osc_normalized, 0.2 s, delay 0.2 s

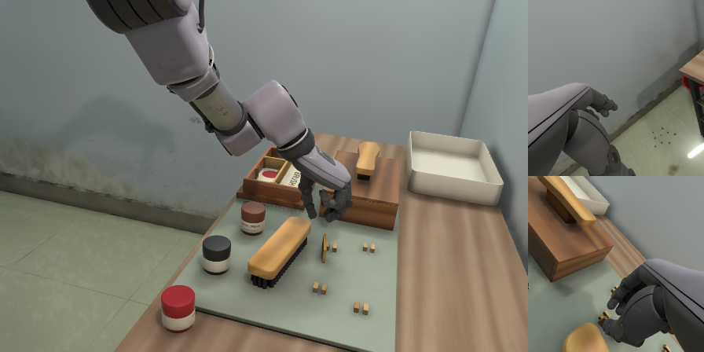R 194 -521 82, 1 0 -100, 42 -91 1, 14, tips 15 32 124, 22 61 125, 5 61 125, -11 40 66, -27 37 59. L 623 -12 218, 0 0 -100, -100 0 0, 96, tips 15 12 123, 26 -105 124, 5 -106 125, -16 -106 122, -40 -102 103. Base. Camera -520 -649 479, 86 29 -42, 35 -93 7

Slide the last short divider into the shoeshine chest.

[-0.033, -0.019, -0.038, 0.003, 0.001, -0.049, 0.72, 0.000, 0.000, 0.000, 0.000, 0.000, 0.000, 0.000, 0.000, 0.000, 0.000, 0.000, 0.000, 0.000, 0.000, 0.000, 0.000, 0.000, 0.000, 0.000, 0.000, 0.000, -1.00, 0.000, 0.000, 0.000, 0.000, 0.000, 0.000, 0.000, 0.000, 0.000, 0.000, 0.000, 0.000, 0.000, 0.000, 0.000, 0.000, 0.000, 0.000]
